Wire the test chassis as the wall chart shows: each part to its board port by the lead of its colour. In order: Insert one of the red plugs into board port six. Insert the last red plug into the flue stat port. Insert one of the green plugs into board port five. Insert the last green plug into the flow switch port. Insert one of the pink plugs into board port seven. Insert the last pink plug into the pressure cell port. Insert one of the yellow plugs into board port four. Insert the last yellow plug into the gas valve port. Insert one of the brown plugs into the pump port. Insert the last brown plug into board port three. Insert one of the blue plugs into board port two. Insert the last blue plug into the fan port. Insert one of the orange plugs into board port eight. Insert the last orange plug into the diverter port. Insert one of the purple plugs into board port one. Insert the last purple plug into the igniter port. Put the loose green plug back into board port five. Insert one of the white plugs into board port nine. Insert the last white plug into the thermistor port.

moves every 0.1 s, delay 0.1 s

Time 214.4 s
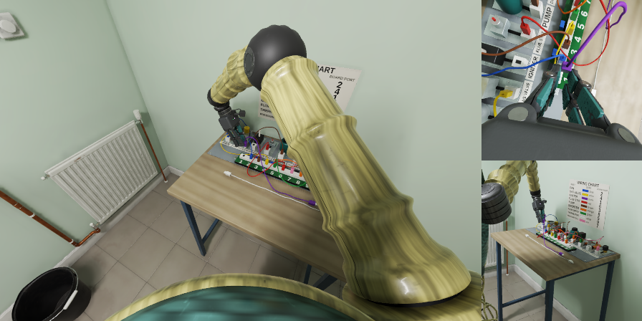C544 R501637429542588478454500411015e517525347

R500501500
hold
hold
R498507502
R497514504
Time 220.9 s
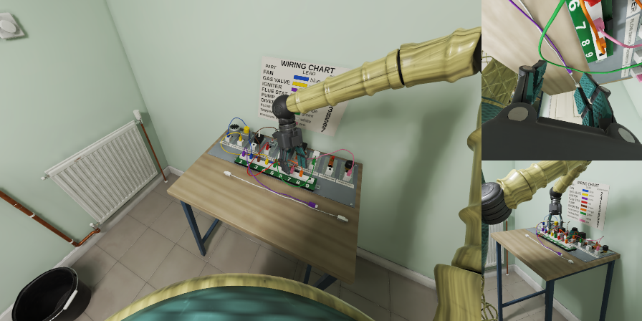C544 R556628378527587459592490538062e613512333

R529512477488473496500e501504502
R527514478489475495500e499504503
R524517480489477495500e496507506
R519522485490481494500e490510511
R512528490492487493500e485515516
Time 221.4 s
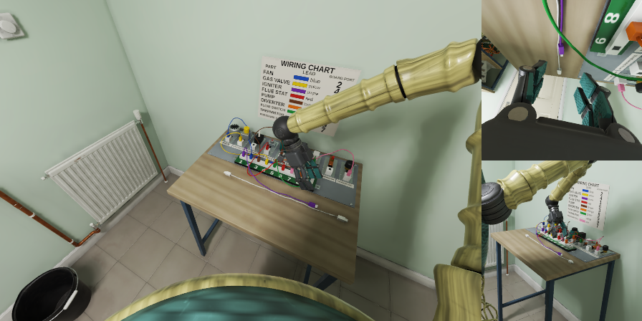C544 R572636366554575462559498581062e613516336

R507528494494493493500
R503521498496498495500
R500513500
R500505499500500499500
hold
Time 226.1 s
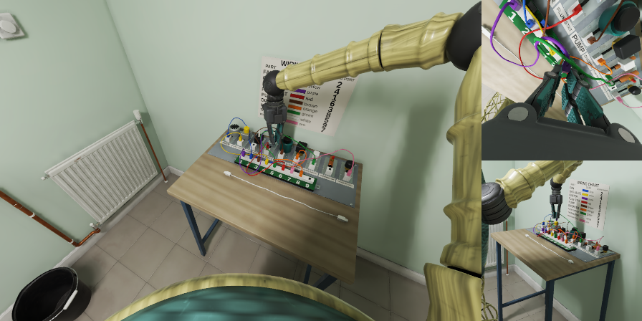C544 R538618414511599492599490511012e601509337

R475502539522520500500e463487505
R475502539522520499500e457486505
R475503538522519499500e451488506
R474504538522517500500e447491506
R476510531519513500500e451497506
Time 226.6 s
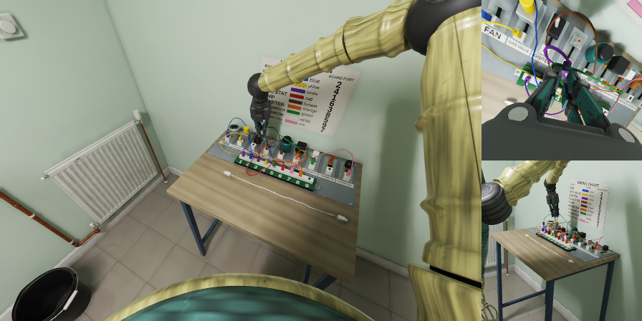C544 R524620437516595528594495466012e575503341

R480523521513509499500e457507509
R490531511507505499500e470512510
R498534504e484515510
R501528500502500500500e492512507
R500520498
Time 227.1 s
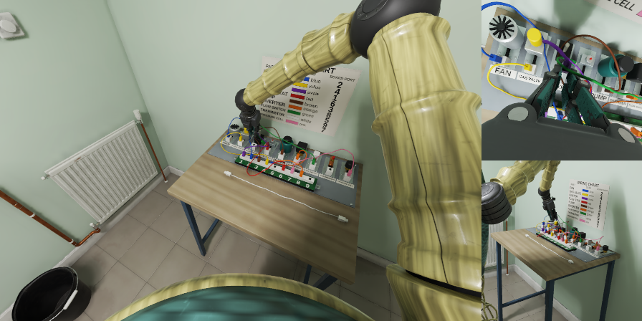C544 R518632446520589540589501454012e562508345

R499510499
hold
hold
hold
R498507497
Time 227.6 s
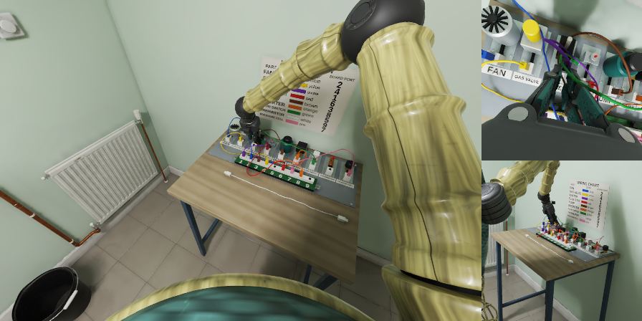C544 R518637446520589541589501454012e560510347

R496514496
R495519495501500500500
R495520495
R497517497501500499500e493508504
R499512499
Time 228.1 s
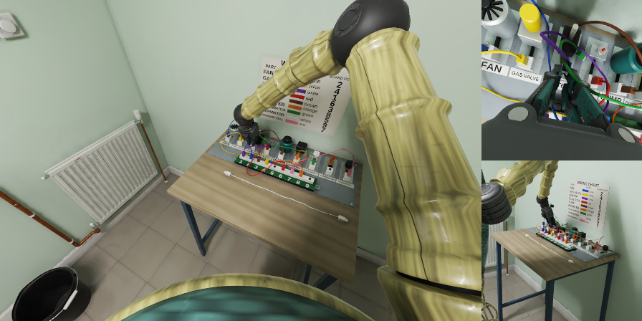C544 R516646444521588542589501454012e556514349

R500509499
R500508499
R500507499
R501509500
hold
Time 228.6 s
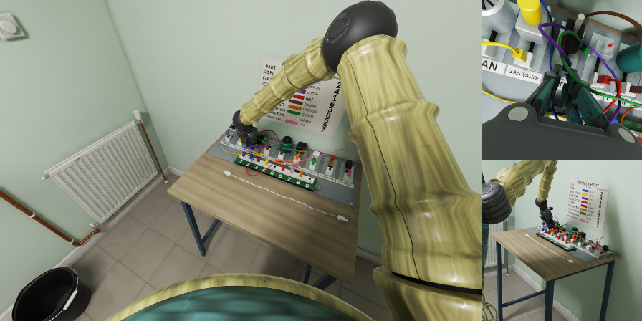C544 R516649444521588543589501454012e554515350

hold
hold
R503499501
R503491501
R504482503
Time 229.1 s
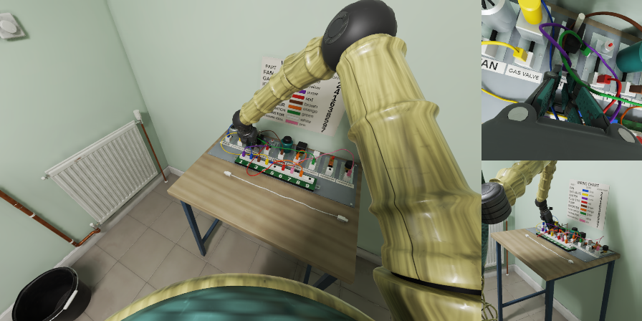C544 R516648443521588543589501454012e555514349

R504474503e513488494
R504475503
R504482504
R503491503
hold
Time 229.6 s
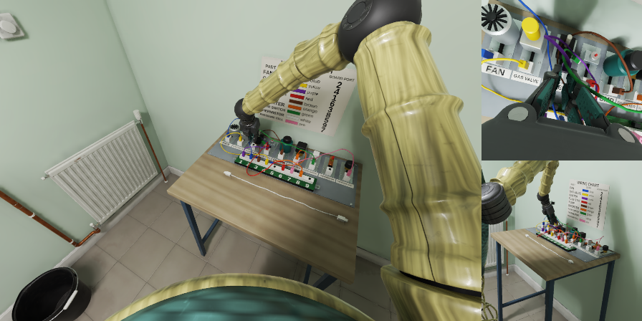C544 R518638445521588542589501454012e559510347

hold
R496500495
R492501491
R491505489
R492509489500501500500
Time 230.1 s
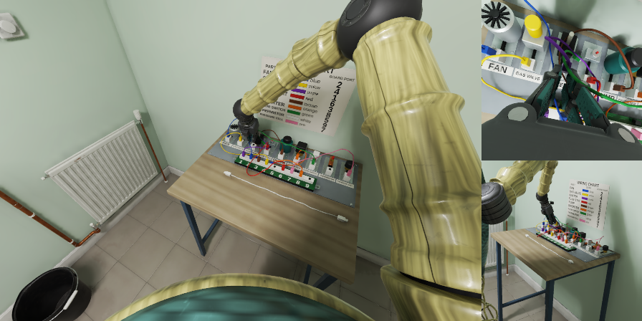C544 R516638442521588543589501454012e557508346

R495516493e494507503
R498519498e496512506
R500518500e497511506
R499513500
R499510499
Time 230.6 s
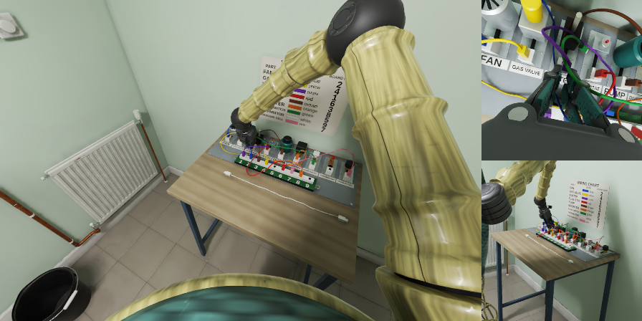C544 R514646440521588542588501453012e554512348

R500508500
R501505501
R502502502
R503499504
R504499507
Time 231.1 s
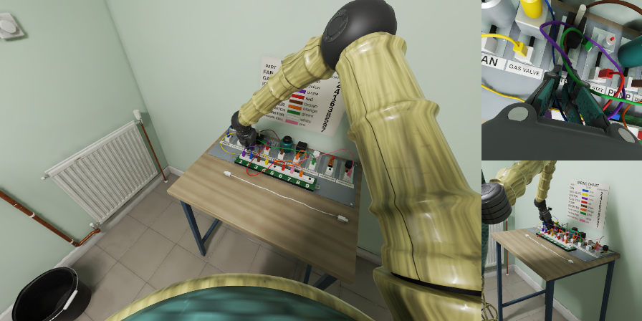C544 R515649441521588542588501453012e553514349

R504500508
R503500507
R502500504
hold
R499500498
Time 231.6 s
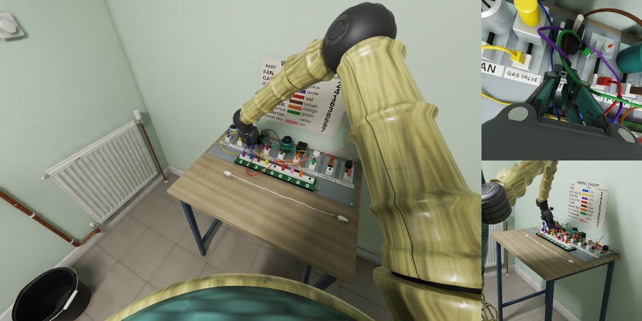C544 R516649444521588542588501453012e554516350

R498500496
hold
hold
hold
hold
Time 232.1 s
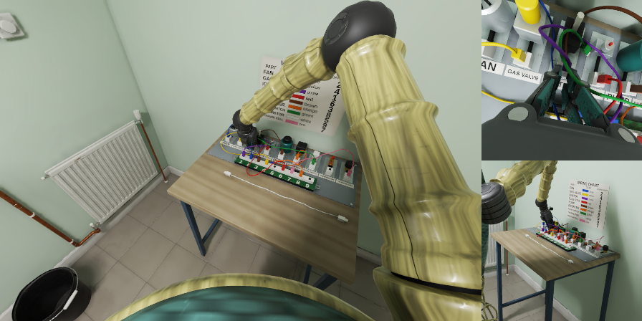C544 R516649443521588542588501453012e554515350

R500501500
R500503500
R500504500
R500505500
R500506500
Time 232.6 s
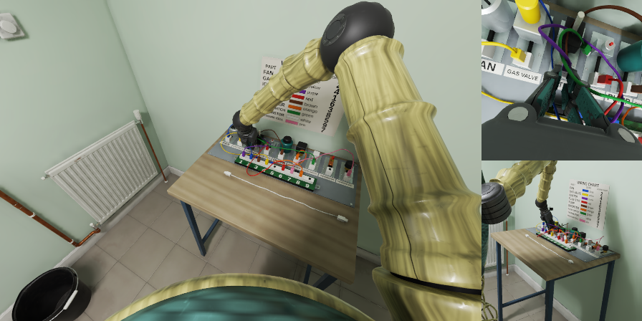C544 R516650444522588543588501453012e553516350

hold
hold
R500503500e507504502
R500501500
hold
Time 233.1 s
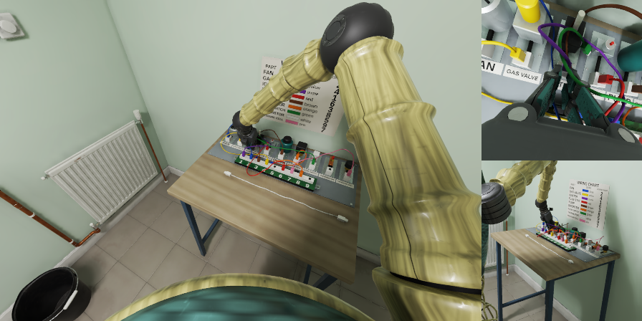C544 R516650443521588542588501453012e554516350

R500499501
R500500501
hold
hold
R501502501
R500503501
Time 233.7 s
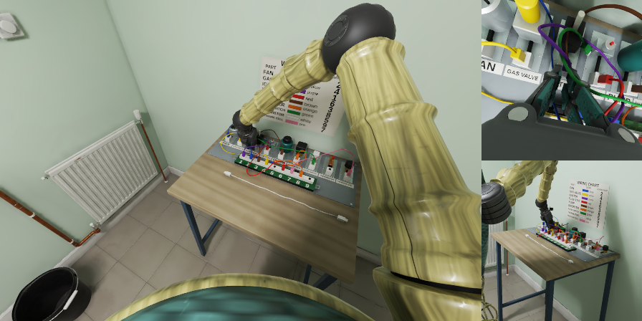C544 R516650444521588542588501453012e554516350

R500504501
R500504501
hold
hold
R500506501
R500509501
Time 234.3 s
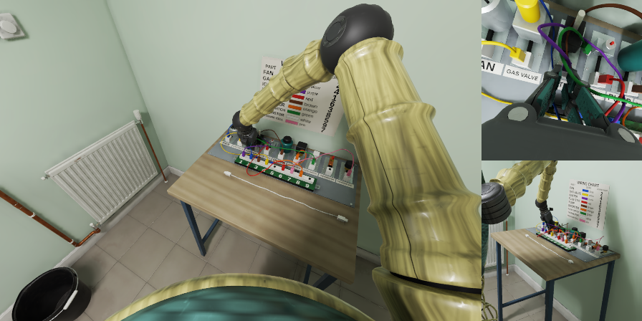C544 R516650444522588543588501453012e554516350

R500510501
R500512501
R500512501
R500509501
R500507500
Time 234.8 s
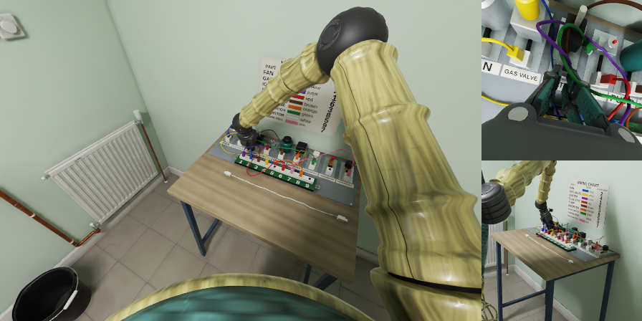C544 R516652444522587543588501453012e552517351

R500504500
R500501500
R500499500
R500499500
R500498500
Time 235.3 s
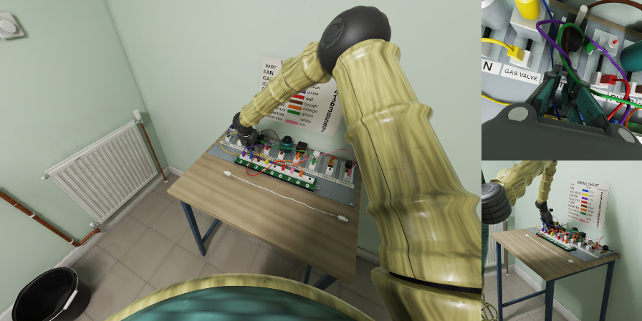C544 R516652444521588542588501453012e553517350

hold
hold
R500499500500500500514
hold
hold
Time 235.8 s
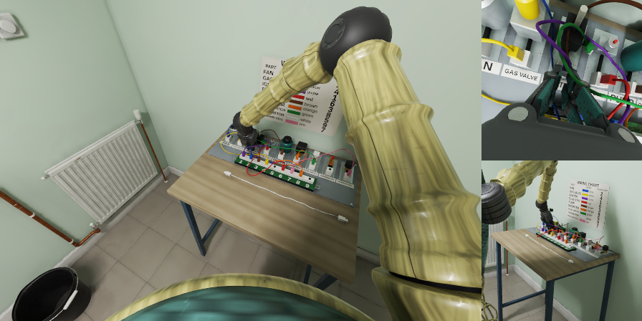C544 R516652444521588542588501453024e554517350

hold
R499496498e502498499
R498490496e503493497
R497482493e502486493
R495474489e502480490
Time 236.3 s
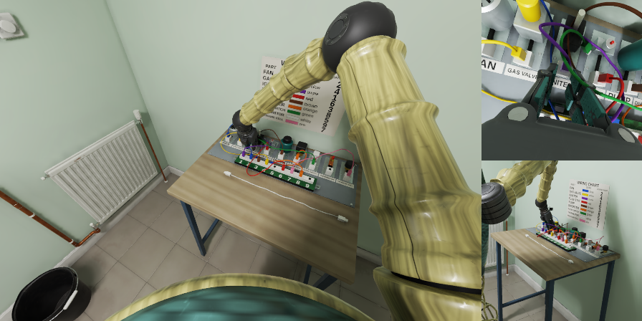C544 R515648442521588542588501453026e554514349

R493468487e503475487
R492465485e503473485
R492466485e504475485
R493467487e504477486
R494473489e503482488
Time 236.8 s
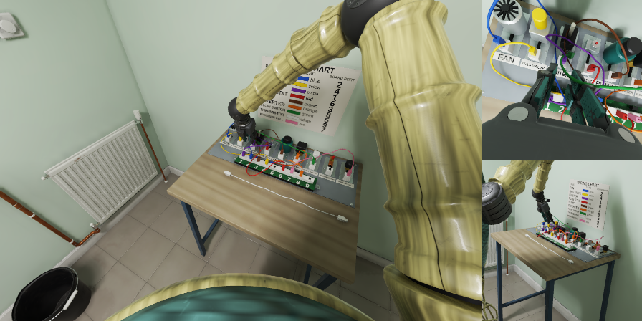C544 R512629434521588542588501453027e556500341

R495480492e502487491
R497488495e501493495
Re500498499
R498499501500500499500
hold
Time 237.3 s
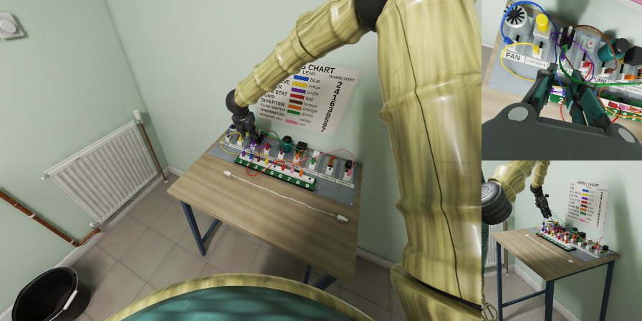C544 R510624432521588542588501453027e557496338

hold
hold
R495497495
R490495491
R487494488
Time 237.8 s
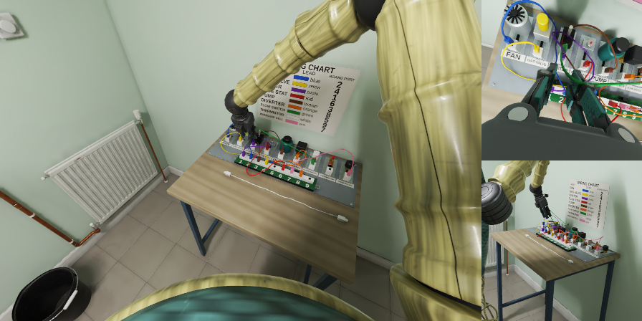C544 R509623430521588542588501453027e556495337

R486494487e493494495
R487492487e494493495
R489490487499500498497e495492494
R491487488499500498508e496490492
R493485489500500499490
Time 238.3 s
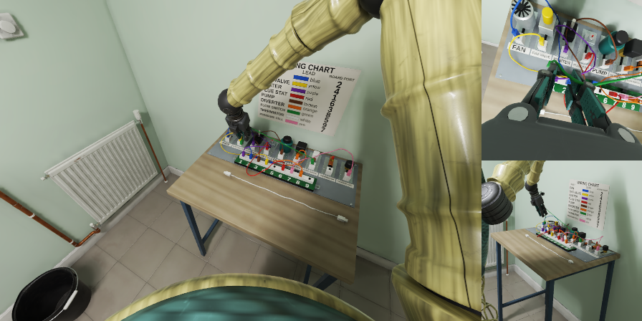C544 R504619423522588542588501453026e554490333

R495485489
R498486490500500499503
R499486491
R497487493
R497492495
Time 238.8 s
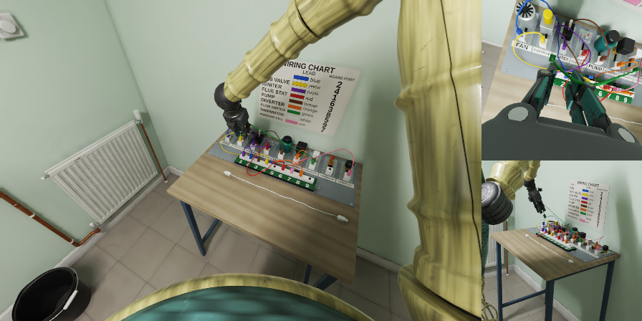C544 R503611418522588542588500453026e554483328

hold
hold
hold
hold
hold
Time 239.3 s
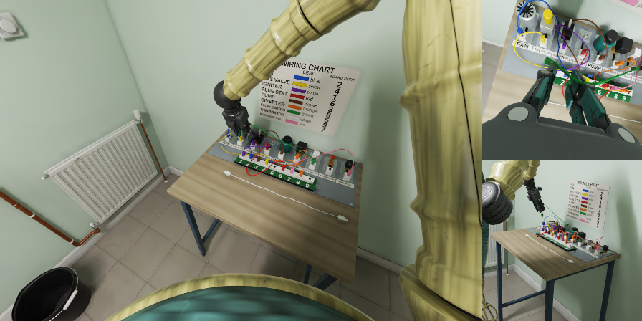C544 R503611417522588542588500453026e554483328

hold
hold
R498501493500497500500e505499499
R498503484500494500500
R499504478500493500500
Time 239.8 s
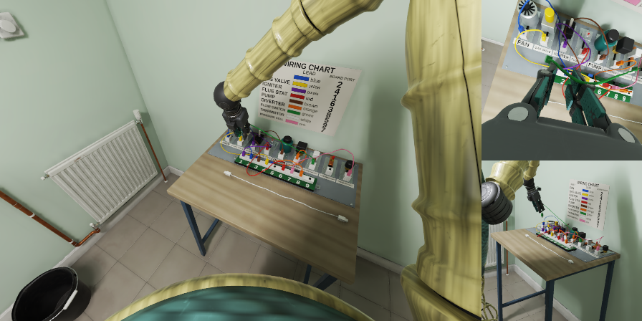C544 R503611414520588543590501457026e556482327

R498505476500492500500
R497506475500491499500e504491492
R498505475499491499500
R498505475499492500500
R498505475500492500500
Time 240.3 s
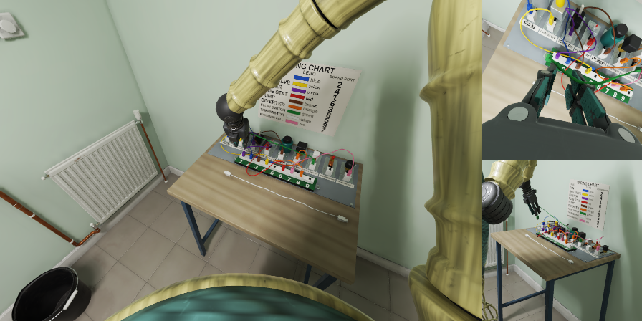C544 R502614402514588545596500471026e557478323

R498506475500491500500
R498507475500491500500e503494493
R500510476499492500500
R501514478499493500500
R502517480500494500500
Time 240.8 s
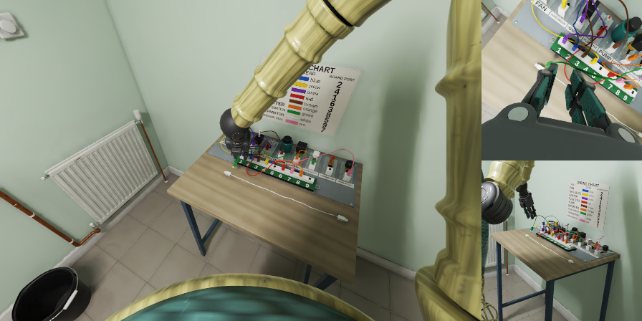C544 R501619389506588547599500486026e557474319

R503518481500494500500
R504518481500494500500e503505506
R504519481500494500500e506508509
R504519481499494500500
R504519481499494500500
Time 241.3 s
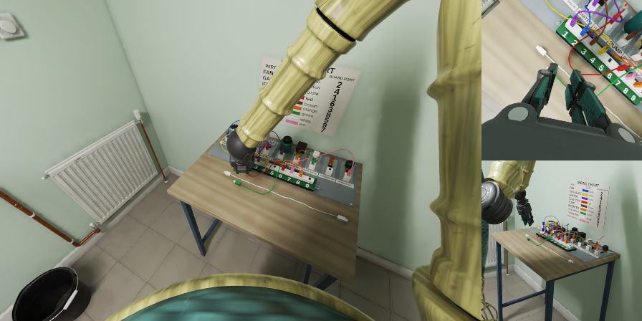C544 R503630377500588547600500499026e558477322

R503518481500494500500
R504519481500494500500
R504520482500495500500
R504520482500495500500
R505521483500496500500
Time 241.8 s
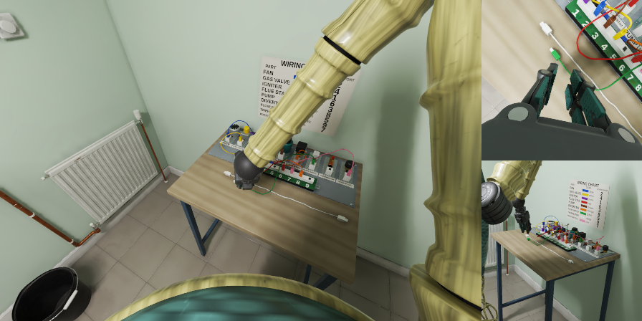C544 R505640368496588547600500509026e564483328

R506522486500498500500e509520516
R507523486500498500500
R506522487
R506519489500499500500
R505515491
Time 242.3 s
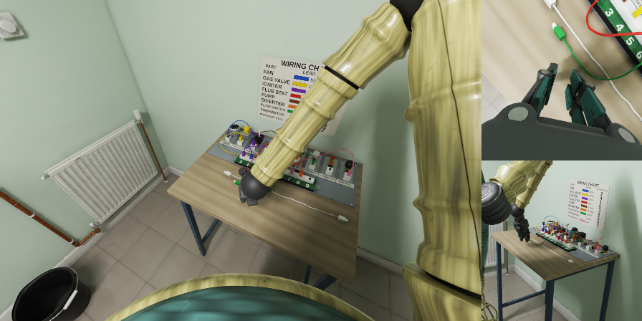C544 R509652360493588547599500513026e571497338

R503508495
hold
R499500500
hold
R500499500
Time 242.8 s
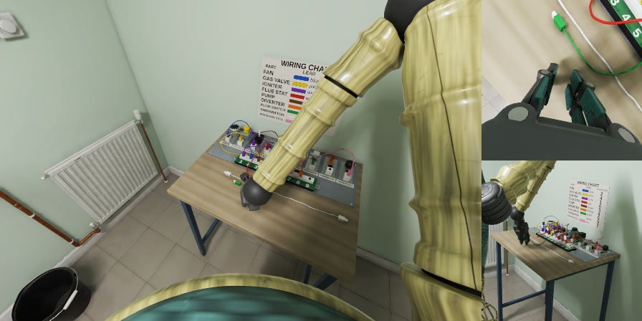C544 R510655359493588547599500513026e572500340

R500492500
R500483500499501500503e496479486
R500473502496506501500e492466476
R499467504493511503505e490460470
R498471505490515504500e480460469
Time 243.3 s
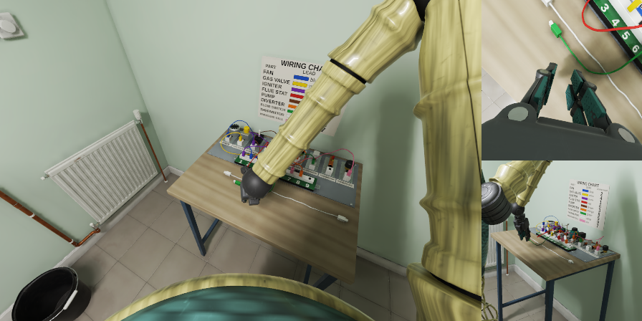C544 R510646360495590544600502507031e570492334

R498479506489517504500e469464470
R497482508489518504503e486478479
R497481509489520505500e518494491
R499481508488521506500e538505501
R499481508486521507500e546513505
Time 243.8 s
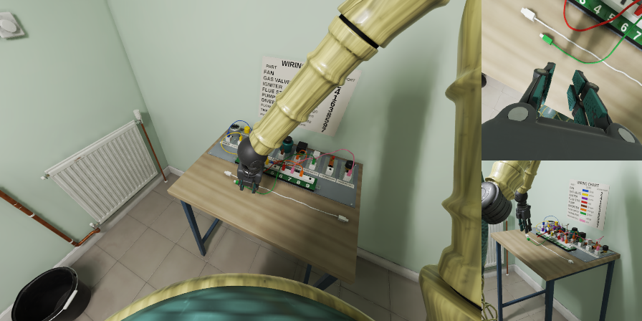C544 R509633364499597524594509468034e571478322

R496480509485524508500e550519508
R495481509485527509503e549523508
R496483511485529510500e543523507
R497488511486529512500e538522506
R496493512488529513500e534520504
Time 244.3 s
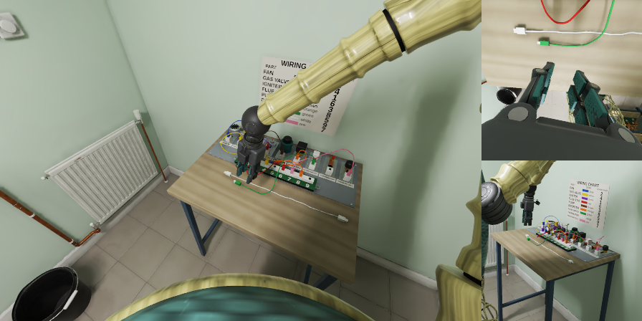C544 R507623369486599500565509424037e594489326

R496498512490530514504e530519502
R496502512492530515500e528517501
R496506512495530516500e524515500
R496511512497530517500
R496515512498530517500
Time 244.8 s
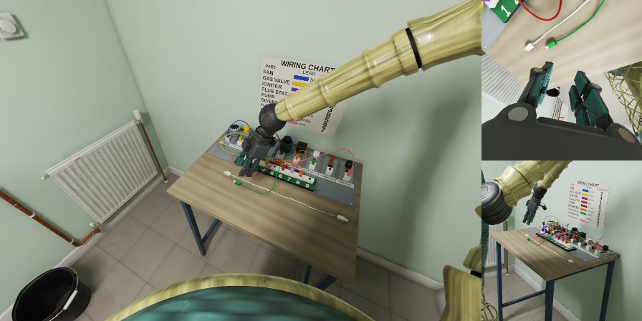C544 R505624375461592501517508402041e606496326

R497517512499529516500
R497519512500528516500
R497521510501525516500
R498525508501521515500
R499529505502514512500
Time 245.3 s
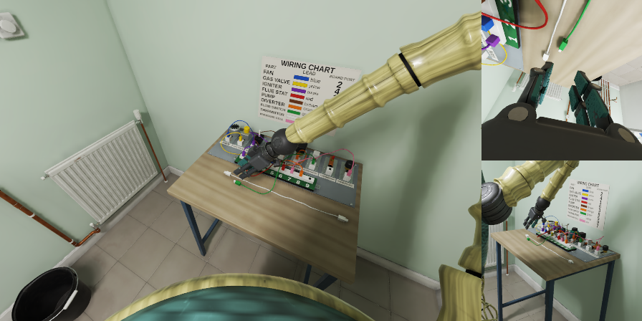C544 R503636382439575526461501408041e607502331

R499529503503508510500e505530517
R499524500503504507500e507528514
R499516499502501504500
R499507499
hold
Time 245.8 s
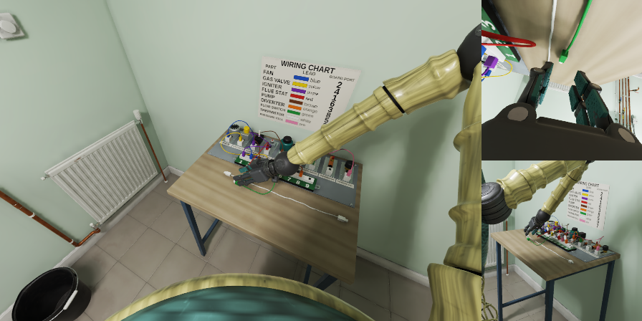C544 R503647383434567534454499411041e610515337

hold
hold
R498502501502501503496
R497504503504502506488
R496506504505503509500
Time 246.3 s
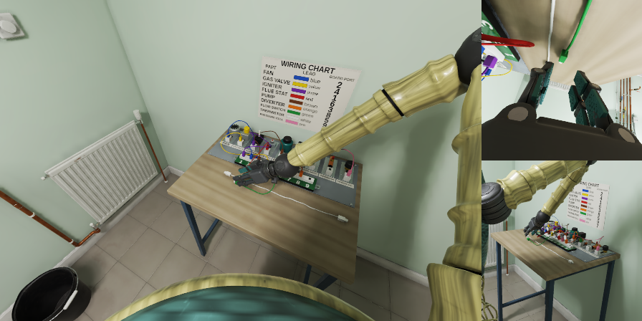C544 R502648384431563536453500412029e613519338

R495506506506504511496
R495507505506504510500
R497508504505503508500e513532504
R497509502504502506500e508525504
R497510501e503519504
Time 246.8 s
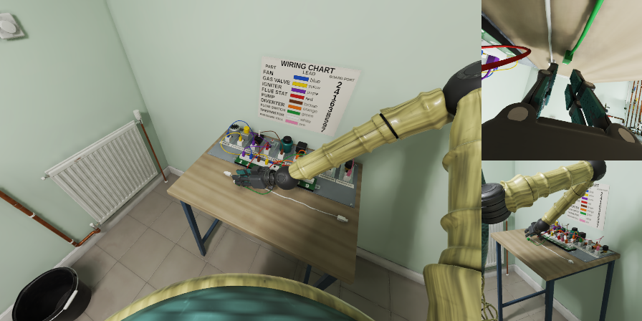C544 R500652386425548546448500415025e621536340

R498510500e501514503
R499508501500500501497e499509503
R499505500e499505502
Re500502501
hold
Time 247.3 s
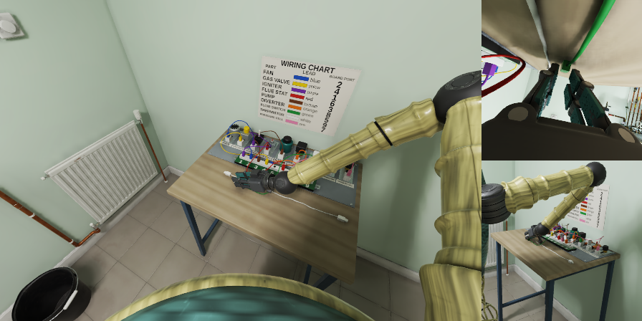C544 R499656386424547546448500415022e621540341

R500499500500500500486
hold
hold
hold
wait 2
R498493497
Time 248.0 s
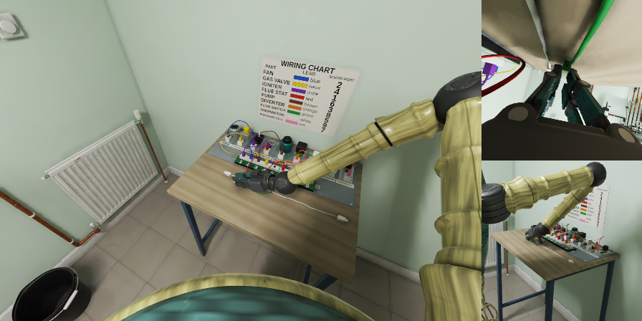C544 R499656386424547546448500415012e621541341

R496485493
R493475487500500499500
R493468484500499498500
R498463488499494493500
R504462493497488488500
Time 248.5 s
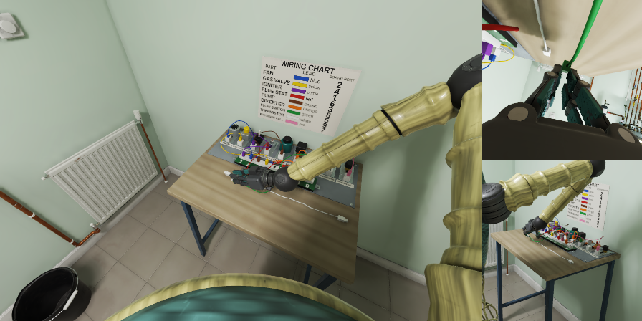C544 R497642380425550543451502413012e619524337

R511467500496483484500
R516472507496480481500
R521476511496479479500
R523478512496478478500e509491488
R523480513498478477500e496488495
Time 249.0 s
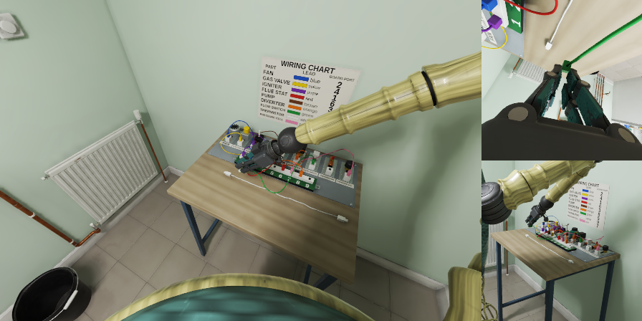C544 R505628383435574518482507402012e624513327

R523481513500477477500e485483499
R524484514502477476500e476478502
R524488514505478476500e471476503
R525492515508478477500
R525495515510477477500
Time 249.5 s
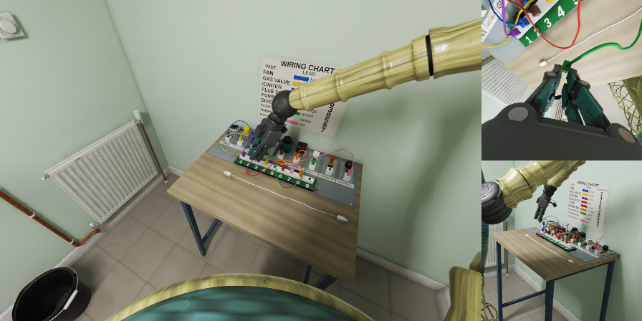C544 R520619390472596502532511406012e615501326

R525497515512477477500
R525499515513478478500e467475496
R524501515514478479500e470477495
R525502515515478480500e469476494
R523504515515479482500e467477494
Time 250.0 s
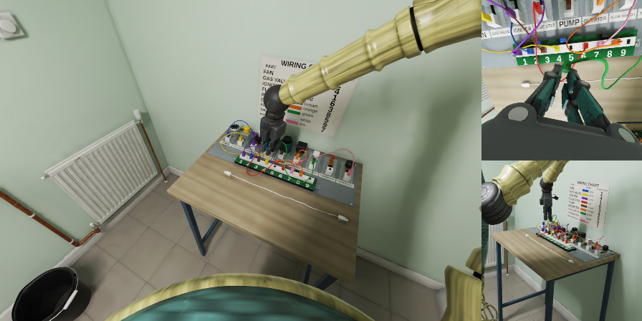C544 R533619398506597521571511431012e598488323

R521508513514480483500e466482497
R517517510511483486500e468491503
R512526508508488489500e471500510
R507531505505493494500e478509516
R503532502e487514517
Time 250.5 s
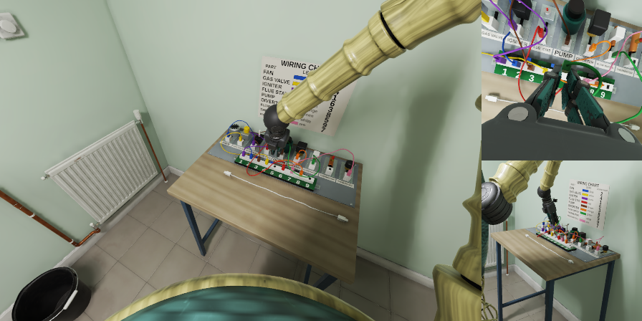C544 R541629404518589542588504453012e584485326

R500527500501499499500e492515515
R500520500
R500510500
hold
hold
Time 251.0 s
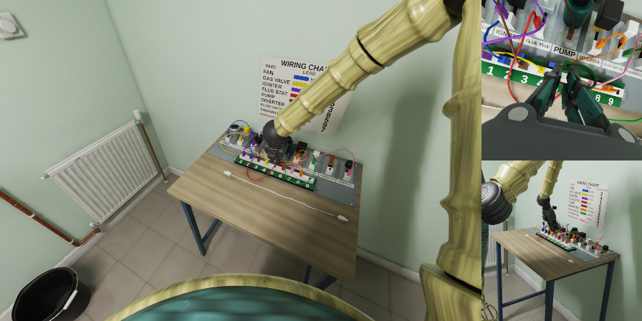C544 R541638404519589543589503454012e581490331

hold
hold
hold
hold
hold
